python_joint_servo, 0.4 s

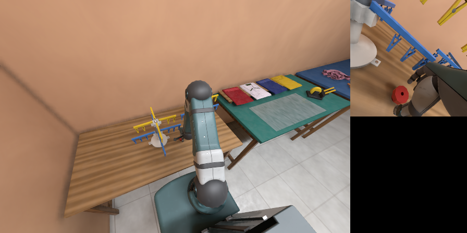R joints 14 49 129 -35 0, 494 -89 48, 0 0 -100, 97 -23 0, 40, tips 15 9 124, 15 85 126, 6 43 74. Torso joints 650. Base. Head -20 48. Camera 15 146 881, 63 -23 -74, -34 -94 0
arm.servo_j([0.237, 0.849, 2.257, -0.606, -0.001])
arm.gripper.move(0.040)
arm.move_thumb(0.015, 0.009, 0.124)
arm.move_index(0.015, 0.085, 0.126)
arm.move_middle(0.006, 0.043, 0.074)
torso.move(0.650)
base.move(0.000, 0.000, 0.000)
head.move(-0.351, 0.830)

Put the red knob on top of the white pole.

arm.servo_j([0.236, 0.906, 2.229, -0.637, -0.001])
arm.move_thumb(0.015, 0.010, 0.124)
arm.move_index(0.016, 0.085, 0.126)
arm.move_middle(0.006, 0.043, 0.073)
head.move(-0.348, 0.830)
